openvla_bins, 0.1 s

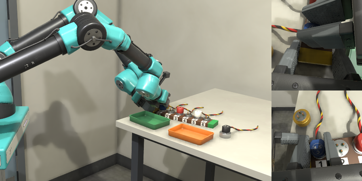R 123 53 1856, 40 39 83, 86 16 -49, 27. L 86 78 1871, 71 66 -26, -51 22 -83, 60. Camera 609, 2 -96 -27

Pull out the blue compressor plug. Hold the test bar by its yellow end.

128 126 128 128 128 128 0 128 130 128 128 128 128 135
